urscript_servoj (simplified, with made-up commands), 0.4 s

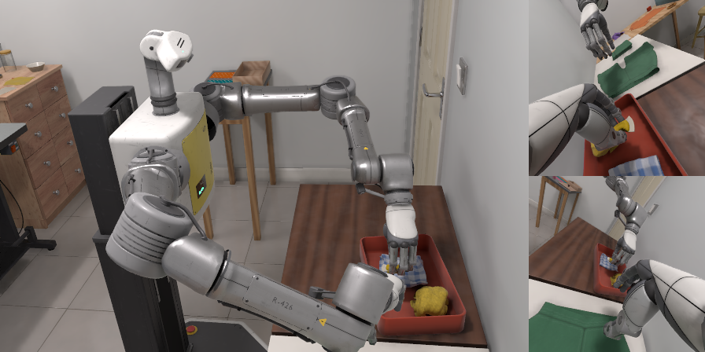R joints 95 91 -124 90 -13 51 80, 573 -413 952, 5 13 -99, 33 93 14, 69, tips 12 8 134, 25 93 136, 7 93 135, -11 94 131. L joints 89 26 -86 90 93 -38 -1, 625 -165 887, 0 -5 -100, -14 99 -4, 14, tips 16 -34 135, 25 -64 135, 7 -64 135, -11 -58 132. Torso joints 650. Base. Camera 526 -1167 1681, -17 86 -47, 99 15 -8
right: servoj([1.6583, 1.5870, -2.1602, 1.5640, -0.2285, 0.8974, 1.4033])
right: rq_move(86)
right: set_thumb([0.012, 0.008, 0.134])
right: set_index([0.025, 0.093, 0.136])
right: set_middle([0.007, 0.093, 0.135])
right: set_ring([-0.011, 0.094, 0.131])
left: servoj([1.5542, 0.4502, -1.4949, 1.5683, 1.6220, -0.6548, -0.0236])
left: rq_move(220)
left: set_thumb([0.016, -0.034, 0.135])
left: set_index([0.025, -0.064, 0.135])
left: set_middle([0.007, -0.064, 0.135])
left: set_ring([-0.011, -0.058, 0.132])
set_torso([0.650])
set_base([0.000, 0.000, 0.0000])

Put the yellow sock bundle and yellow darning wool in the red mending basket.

right: servoj([1.6573, 1.5867, -2.1600, 1.5652, -0.2277, 0.8959, 1.4026])
right: set_thumb([0.011, 0.009, 0.134])
left: servoj([1.4945, 0.3561, -1.5496, 1.4690, 1.5636, -0.5838, -0.0340])
left: rq_move(227)
left: set_thumb([0.016, -0.035, 0.134])
left: set_index([0.025, -0.063, 0.135])
left: set_middle([0.007, -0.063, 0.135])
left: set_ring([-0.011, -0.058, 0.131])
